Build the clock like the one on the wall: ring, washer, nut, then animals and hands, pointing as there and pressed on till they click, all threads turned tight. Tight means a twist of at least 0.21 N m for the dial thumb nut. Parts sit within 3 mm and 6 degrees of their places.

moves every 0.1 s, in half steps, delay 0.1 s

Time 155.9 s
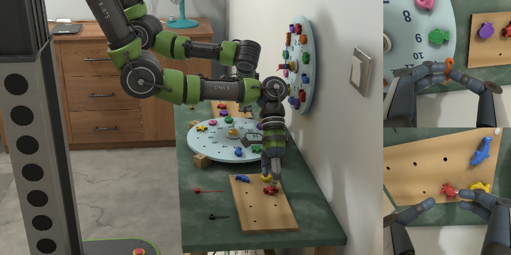C526 R551669511501600493499507600040t500471630i512528631m488528631e466597524 L544662612501600508508492599003t500511630i512490631m488491631e461595618

L500512476500486500500
L499510488
L498504496
hold
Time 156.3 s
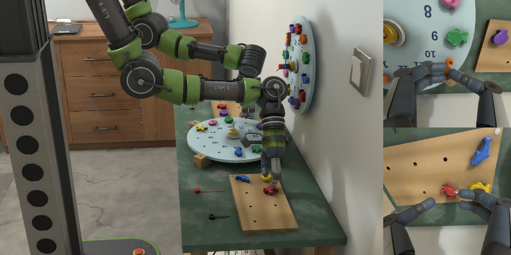C526 R551669511501600493499507600040t500471630i512528631m488528631e466597524 L544664606500600508498492600003t500511630i512490631m488491631e465593615

L498500502498500500500
hold
hold
L498498500
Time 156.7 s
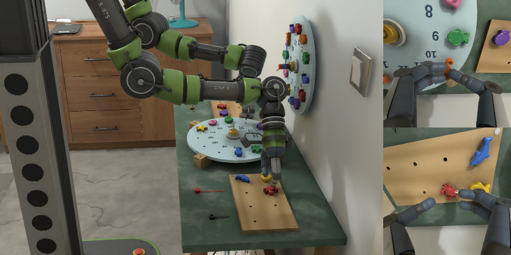C526 R551669511501600493499507600040t500471630i512528631m488528631e466597524 L544664606500600507498493600003t500511630i512490631m488491631e465593615

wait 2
R500498502
hold
R498498504
hold
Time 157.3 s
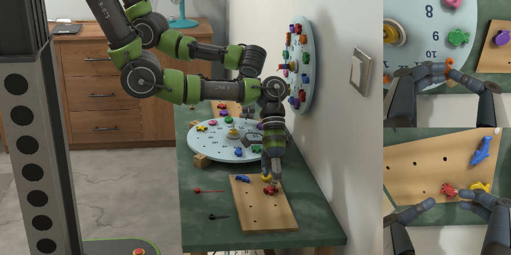C526 R551669511501600493499507600040t500471630i512528631m488528631e466597524 L544664606500600507498493600003t500511630i512490631m488491631e465593615

hold
R498498500
hold
R498504502 L498504502500502500500
R498516504 L498514502500506500500
R496524504 L498520502
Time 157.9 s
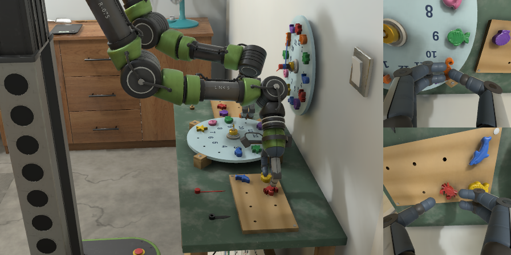C526 R551669511501600493499507600040t500471630i512528631m488528631e466597524 L544664606500600507498493600003t500511630i512490631m488491631e465593615

R496528504500498500500 L498516502500504500500
R496524502 L498512502500502500500
R498520502 L498508502
R498512502 L498508502
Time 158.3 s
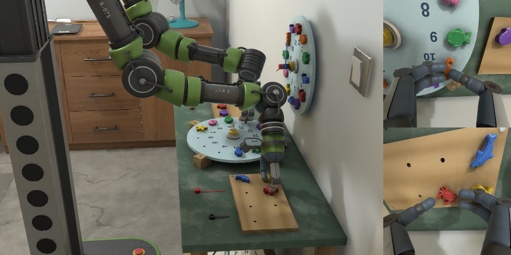C526 R550674512500600493498507600040t500471630i512528631m488528631e467596524 L544667606500600507501493600003t500511630i512490631m488491631e465593615

L498508500
R498500500 L496506500
hold
hold
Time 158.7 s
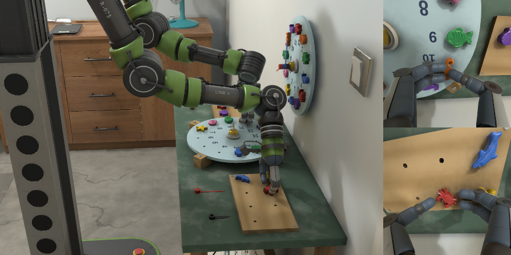C526 R551676512501600493498507600040t500471630i512528631m488528631e467596524 L544669606500600507501493600003t500511630i512490631m488491631e465593615

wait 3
L498498502
hold
hold
L498504502500498500500
L498512502500496500500
L498518502
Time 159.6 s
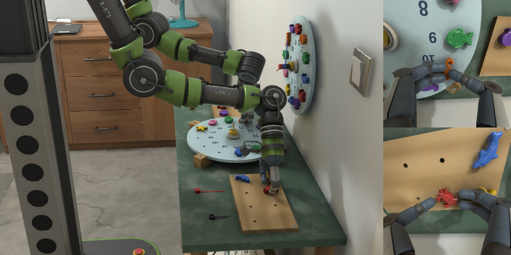C526 R550676512501600493498507600040t500471630i512528631m488528631e467596524 L544669607500600507500493600003t500511629i512490631m488491631e465592615

L496526502
R500500502 L496534502
L496538502
L496536502
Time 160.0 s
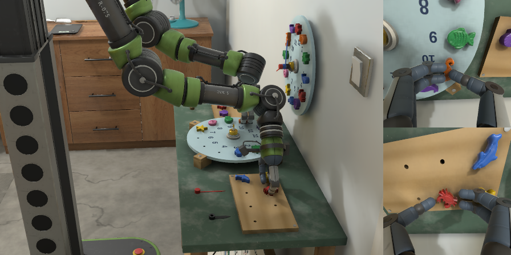C526 R550675512501600493498507600040t500471630i512528631m488528631e467596524 L544670606501600507499493600004t500511627i512490630m488491629e466592614

hold
L496522504
L496510504
L496500504
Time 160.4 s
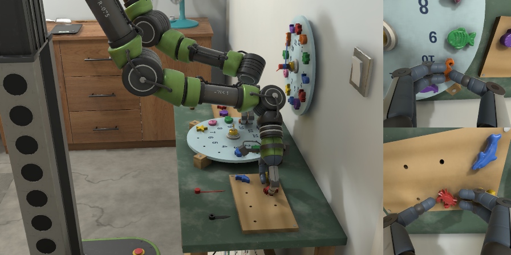C526 R550676512501600493498507600040t500471630i512528631m488528631e468596524 L544670606501600507499493600004t500511627i512490629m488491629e467591614

L496494502
L496492502
hold
hold
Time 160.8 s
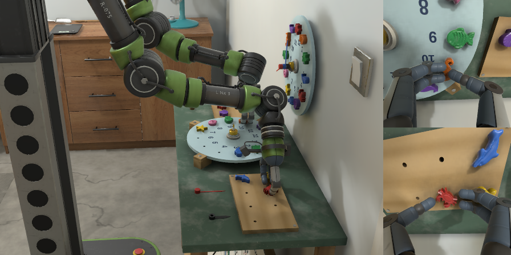C526 R551676512500600493498507600040t500471630i512528631m488528631e467596524 L544670607500600507499493600003t500510629i512490631m488490631e466593615

hold
hold
Rt500504500i500496500m500496500 Lt500494496i500506496m500506497
Rt500505500i500495500m500495500 L498498500t500498499i500502499m500502499
Rt500505500i500495500m500495500 Lt500501500i500499500m500499500
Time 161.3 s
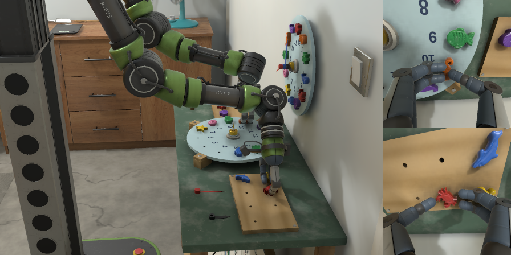C526 R551676512500600493498507600036t500473629i512526631m488526631e467596524 L544670607500600507499493600003t500510629i512490631m488490631e465592615

Rt500505500i500495500m500495500 L496496502t500502500i500498500m500497500
Rt500505500i500495500m500495500 L496482504t500504500i500496500m500496500
Rt500505500i500495500m500498500 L493470512500498500500t500509500i500491500m500491500
Rt500500499i500495500m500501500 L486464537498494500500t500514501i500486500m500486500
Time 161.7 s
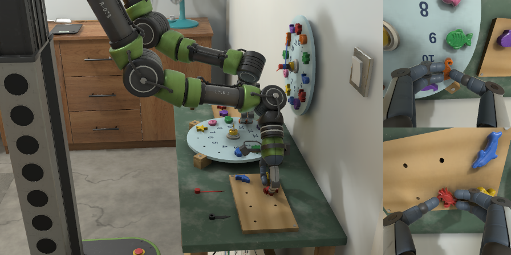C526 R551676512501600493498507600026t500478630i512520631m488522631e467596524 L544668607500600507499493600009t500513629i512487631m488487631e465593615

Ri500495500 L476468569496488500500t500512500i500488499
Rt500499500i500495500 L463478600496482500500
Ri500495500 L456486617496478500500t500503500
Ri500495500 L452494627496476500500i500499500
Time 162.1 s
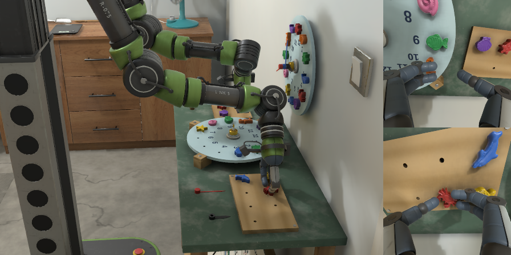C526 R551676512501600493498507600024t500477629i512513631m488523631e467596524 L538663622499600504490495599035t500527629i512474631m488474631e457597622

Ri500495500 L454500627494476500500
Ri500495500 L456506619496478498500
Rt500503499i500498499m500498500 L459512608496480498500
Rt500507497i500497497m500496498 L464516590498484500500
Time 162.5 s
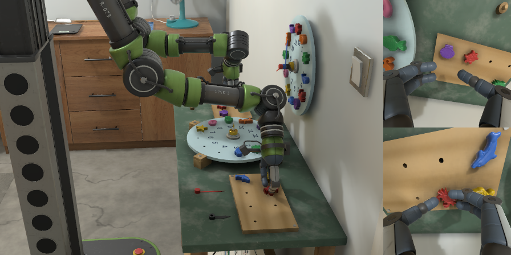C526 R551676512501600493498507600023t500477630i512511632m488523631e467596524 L532663640500600501478499598036t500527630i512474631m488474631e451600628

Rt500510495i500495496m500494497 L473520572498486500500
Ri500493496 L481524549
Rm500494498 L488524527500494500500
Rt500507497i500494497m500496499 L493518512
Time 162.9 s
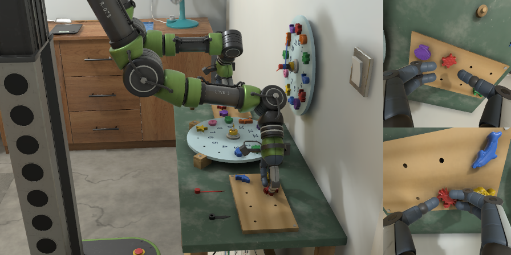C526 R551676512500600493498507600022t500478629i512512631m488521630e467596524 L527667652500600500471500596036t500527630i512474631m488474631e447601631

R498498500
R498496500
R498492500
R498482500
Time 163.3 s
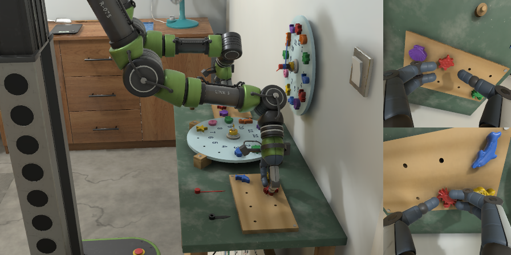C526 R550675512500600493498507600022t500478629i512512631m488521630e467596524 L527669653500600500470500595036t500527630i512474631m488474631e447601631

R496470502
R487456515500492500500
R474448530500482500500
R458450553498470500500
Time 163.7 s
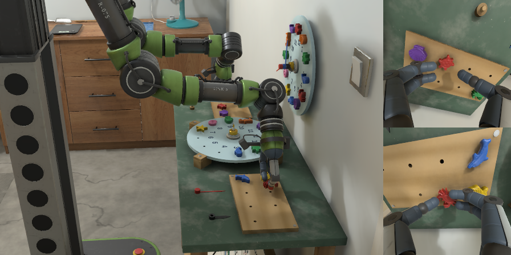C526 R550670513501600493496507600022t500478629i512512631m488521630e465597524 L527669653500600500470500595036t500527630i512474631m488474631e447601631

R447458569498460500500 L498498500
R441468580500454500500t500508496i500493496
R437476582500452500500t500509496m500495499
R436484584500452500500i500492495m500494498
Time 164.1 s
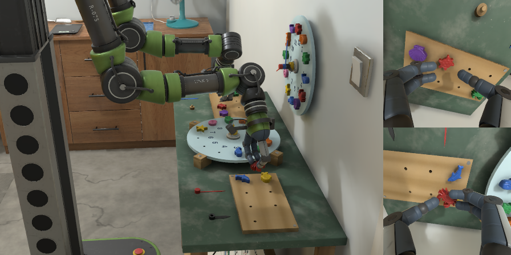C526 R541663525503600493473507596022t500478629i512512631m488521630e453601525 L527669653500600500470500595036t500527630i512474631m488474631e447601631

R436488584500452500500
R436492584502452500500
R437496582502452502500
R441500578502454502500
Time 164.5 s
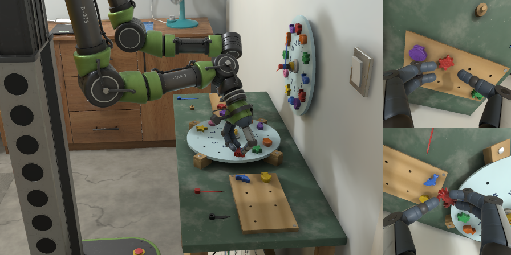C526 R529661542504600494443508582022t500478629i512512631m488521630e438603523 L527669653500600500470500595036t500527630i512474631m488474631e447601632

R445502571500458500500
R454504561502466500500t500508496i500493496m500495498
R461508550502472500500t500507497i500494497m500496499
R474512534502480500500
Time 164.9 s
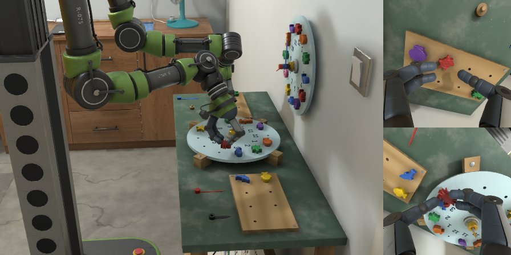C526 R521662552505600495428508569022t500478629i512512631m488521630e433603521 L527669653500600500470500595036t500527630i512474631m488474631e447601632

R480514523500486500500i500494496
R489512511
hold
R498502500502500500500
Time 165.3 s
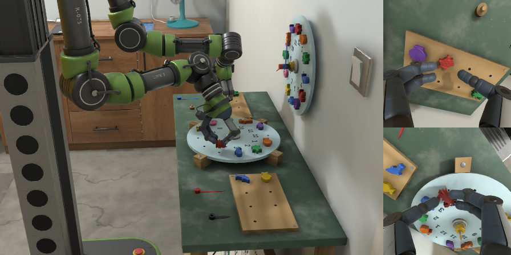C526 R518664556506600495422508563022t500478629i512512631m488521631e431603520 L527669653500600500470500595036t500527630i512474631m488474631e447601631

hold
hold
hold
hold
R496508500500498500500 L498510498
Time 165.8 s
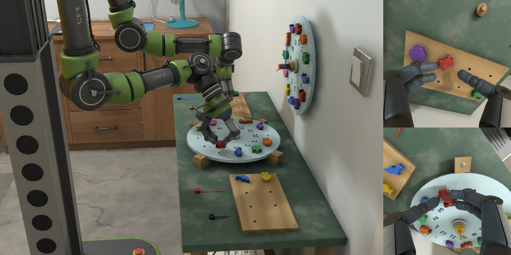C526 R518664556506600496422507563022t500478629i512512631m488521631e431603520 L527669653500600500470500595036t500527630i512474631m488474631e447601631

R496516500500496500500 L498522498
R496518500 L498530498
R498512500500496500500 L498528498
R498510498 L500522498
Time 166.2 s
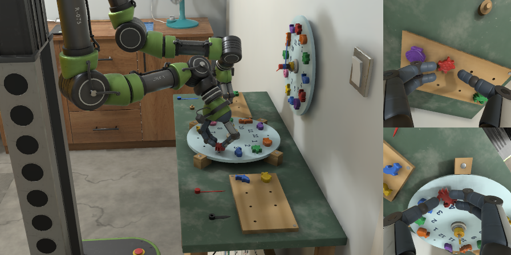C526 R518667556506600496421507561022t500478629i512512631m488521631e431603520 L527673653500600500470500595036t500527630i512474631m488474631e448600631

R498510498 L500518500
R498508498 L498510500
R498506500
hold
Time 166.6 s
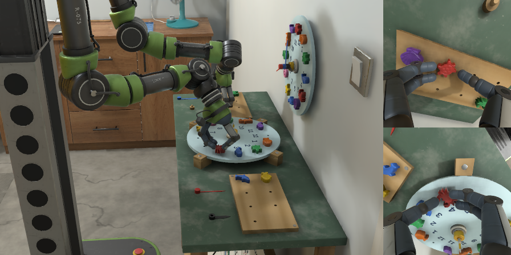C526 R518668556505600496421507561022t500478629i512512631m488521631e431603520 L527676653500600500470500595036t500527630i512474631m488474631e449600632

R498502500
hold
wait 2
R498506500
R498512500500502500500
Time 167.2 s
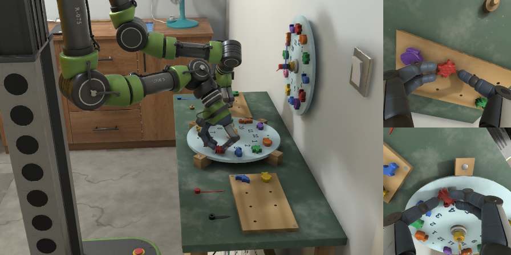C526 R518669556505600496421507561022t500478629i512512631m488521631e431603520 L527676653500600500470500595036t500527630i512474631m488474631e448600632

R498518500
R498524500m500496499
R498532498t500508497i500493496
R498536498t500509496i500493497m500495499
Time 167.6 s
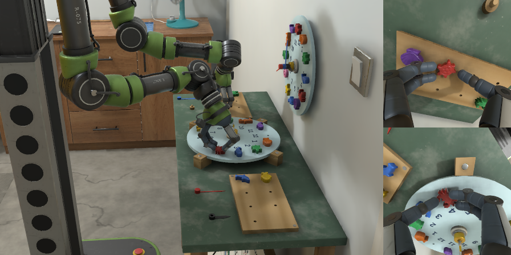C526 R518670556506600496421508561022t500477629i512511630m488521629e431603520 L527676653500600500470500595036t500527630i512474631m488474631e449600631

R498536498
R498532498i500493498m500494500
R498520498
R498508498
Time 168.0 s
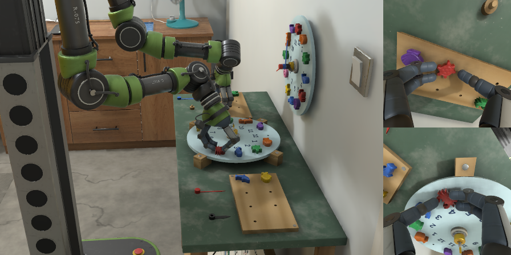C526 R518670556507600496421508561023t500477627i512512629m488521628e431603520 L526675653500600500470500595036t500527630i512474631m488474631e449600632

R498500498
R498494500
R498492500
R498492500500500500500i500492497
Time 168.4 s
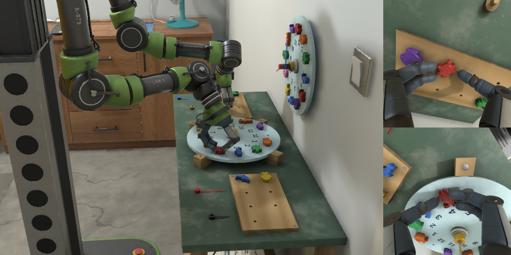C526 R518670556506600496421507561022t500477629i512512630m488521629e431604520 L527676653500600500470500595036t500527630i512474631m488474631e449600632

Rt500509496
Ri500492496
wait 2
R498496500t500505498i500496498m500497499 Lt500495500i500505500m500505500
R498498500t500499500i500499500m500499500
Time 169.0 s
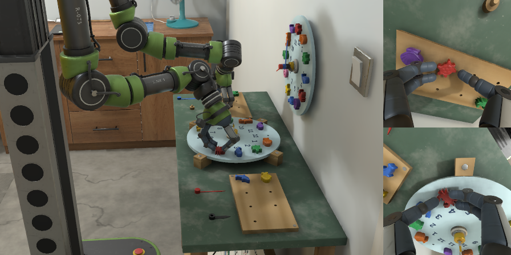C526 R518670556505600496421507561022t500477629i512511631m488521630e431603520 L527676653500600500470500595036t500527630i512474631m488474631e448600632

Rt500498500i500502500m500502500 Lt500495500i500505500m500505500
R498496500t500497500i500503500m500503500 Lt500495500i500505500m500505500
R500486496t500496500i500506500m500505500 Lt500495500i500501500m500501500
R503472490t500491500i500518499m500509500 Lt500495500
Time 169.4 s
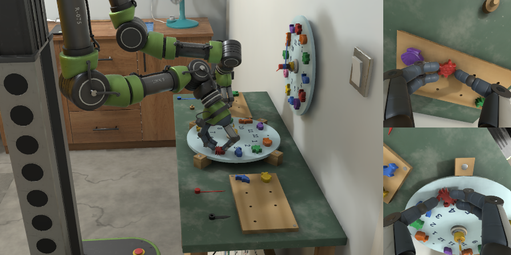C526 R518669556506600496421507561026t500475630i512513632m488523630e431603520 L527676653500600500470500595025t500521630i512479631m488479632e448600632

R514468467t500494500i500516499m500506500 Lt500497500i500500499m500500499
R528474442t500497500i500511499 Lt500497498i500504498m500505498
R541484417500502500500 Lt500495496i500507497m500508496
R549492401 Lt500492495i500509497m500510496
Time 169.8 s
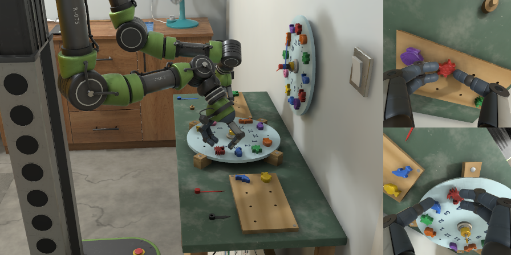C526 R522664548505600496421507561044t500469630i512529631m488530630e430603519 L527676653500600500470500595024t500519629i512478631m488478631e448600632

R551500399
R546506407 L498498500i500508497m500508497
R539512422498502498500
R530516438 L498494500
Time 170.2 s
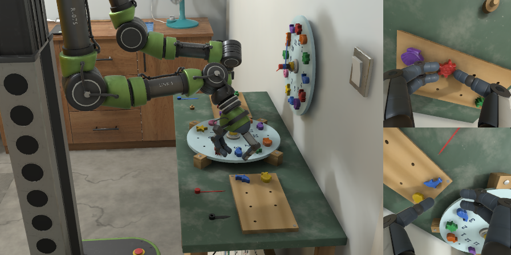C526 R530665533505600496422506562044t500469630i512530631m488530630e431603520 L527676653500600500470500595024t500520629i512479631m488479631e448600632

R519520457 L498484500
R510522475 L500472496500502500500
R503516488 L505460482500506500500
L516452463500514500500
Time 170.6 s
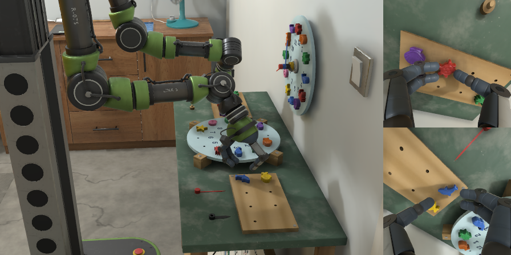C526 R534668526506600496422507563044t500469630i512530631m488530630e433603520 L527673652500600500470500596024t500520629i512479631m488479631e448600631

R498502500500500500500 L528452436500524500500
L542458413500532500500
L549466393500538500500
R500498500 L552474383500542500500
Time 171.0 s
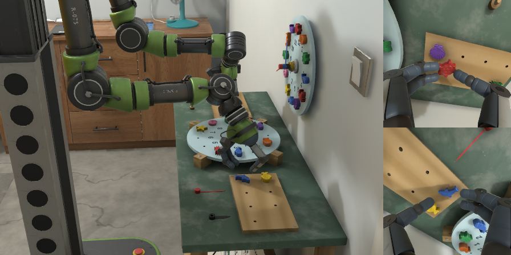C526 R534669525506600496422507563044t500469630i512530631m488530630e433603520 L533665641500600500484500599024t500520629i512479631m488479631e449600629

L554480379500542500500
L554484379498544500500
L556488381498544498500
L554492381498544498500
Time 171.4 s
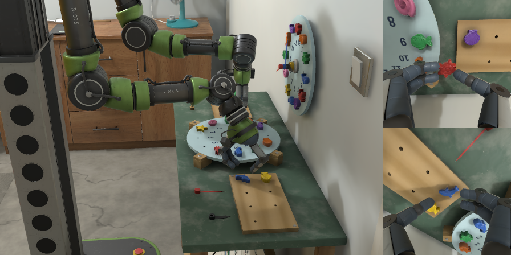C526 R534669525505600496422507563044t500469630i512530631m488530630e433603520 L542662620499600500510500599024t500520629i512479631m488479631e456598623

L554494381498542498500
L554496383498542500500
L549498391500540500500
L544502403500536500500
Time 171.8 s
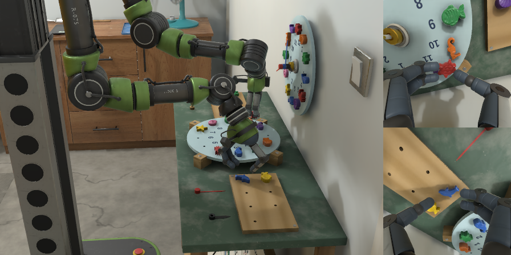C526 R534669525506600496422507563044t500469630i512530631m488530630e433603520 L552661600500600500535500594024t500520629i512479631m488479631e465593615

L537504418498530498500
L530506434498524498500
L519510453498518500500
L510512471
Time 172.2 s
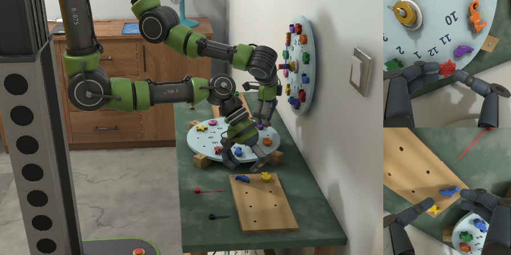C526 R534669525506600496422507563044t500469630i512530631m488530630e433603520 L559662586500600500551500586024t500520629i512479631m488479631e473586607

L505508486500506500500
hold
hold
hold
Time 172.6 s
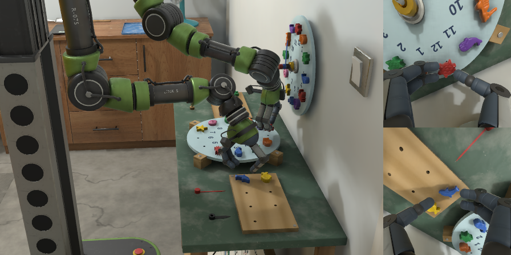C526 R534669525506600496422507563044t500469630i512530631m488530630e433603520 L560664583500600500555500584024t500520629i512479631m488479631e476584605

R498510502 L498510500498496498500
R498522504 L500520500498492498500
R498530504 L500520500
R498530502 L500514502500496500500
R500524502 L498510502
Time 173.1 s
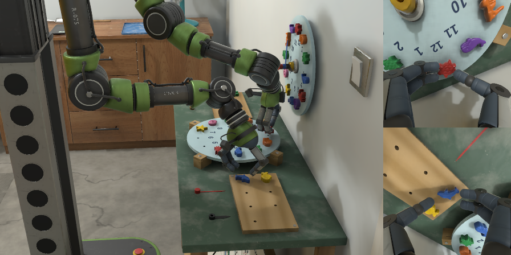C526 R534672526505600496422507563044t500469630i512530631m488530630e434603521 L560666583500600500552500585024t500520629i512479631m488479631e477582604

R498518502 L498508502
L496508502
L496506500
R498500500
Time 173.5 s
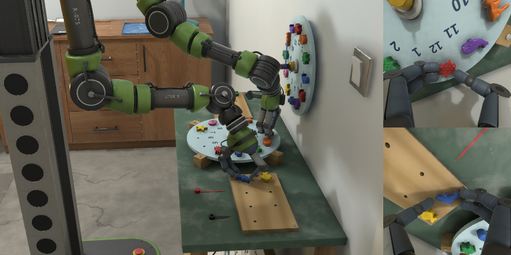C526 R534676526505600496422507563044t500469630i512530631m488530630e434603521 L560668583500600500551500586024t500520629i512479631m488479631e479581603

L498502500
hold
hold
hold
L498502500
